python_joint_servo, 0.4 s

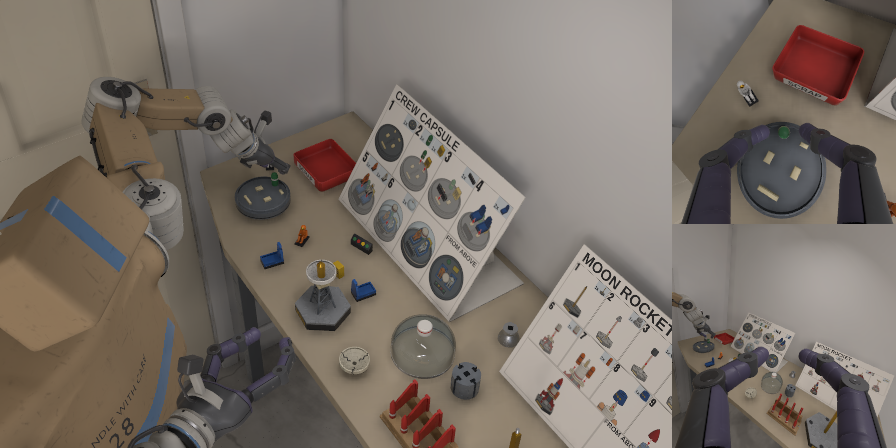R joints 79 26 -32 142 -62 -18 -159, 298 30 482, 28 96 -7, 94 -26 20, 32, tips 0 -25 146, 0 24 147. L joints 86 132 -109 96 -38 -19 -146, 44 797 81, 16 54 -82, 96 -27 1, 31, tips 0 24 146, 0 -23 146. Torso joints 517. Base. Camera 562 -607 1362, -18 69 -70, 97 24 -2
right.servo_j([1.371, 0.458, -0.557, 2.474, -1.081, -0.309, -2.778])
right.gripper.move(0.032)
right.move_thumb(0.000, -0.025, 0.146)
right.move_index(0.000, 0.024, 0.147)
left.servo_j([1.495, 2.300, -1.906, 1.677, -0.665, -0.336, -2.555])
left.gripper.move(0.031)
left.move_thumb(0.000, 0.024, 0.146)
left.move_index(0.000, -0.023, 0.146)
torso.move(0.517)
base.move(0.000, 0.000, 0.000)

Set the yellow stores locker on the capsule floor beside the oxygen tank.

right.servo_j([1.366, 0.458, -0.558, 2.474, -1.080, -0.311, -2.783])
right.move_index(0.000, 0.024, 0.146)
left.servo_j([1.394, 2.214, -1.553, 1.810, -1.138, -0.303, -2.093])
left.gripper.move(0.029)
left.move_thumb(0.000, 0.024, 0.147)
left.move_index(0.000, -0.023, 0.147)
torso.move(0.518)
